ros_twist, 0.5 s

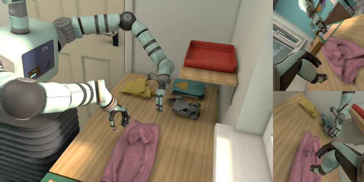R 454 -33 133, 7 -15 -99, 50 86 -9, 31, tips 12 18 104, 18 62 105, 4 62 105. L 579 167 113, 13 -25 -96, -8 96 -26, 32, tips 12 -17 105, 17 -61 105, 3 -61 105. Base. Camera 719 -689 723, -24 82 -52, 95 30 2

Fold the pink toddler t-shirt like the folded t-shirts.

right_twist: {linear: {x: 0.000, y: 0.089, z: -0.033}, angular: {x: -0.01, y: -0.05, z: 0.22}}
right_gripper: {position: 0.031}
right_thumb: {thumb_x: 0.000, thumb_y: 0.000, thumb_z: 0.000}
right_index: {index_x: 0.000, index_y: 0.000, index_z: 0.000}
right_middle: {middle_x: 0.000, middle_y: 0.000, middle_z: 0.000}
left_twist: {linear: {x: -0.004, y: -0.005, z: -0.024}, angular: {x: 0.05, y: -0.01, z: 0.00}}
left_gripper: {position: 0.032}
left_thumb: {thumb_x: 0.000, thumb_y: 0.000, thumb_z: 0.000}
left_index: {index_x: 0.000, index_y: 0.000, index_z: 0.000}
left_middle: {middle_x: 0.000, middle_y: 0.000, middle_z: 0.000}
cmd_vel: {linear: {x: 0.000, y: 0.000}, angular: {z: 0.000}}
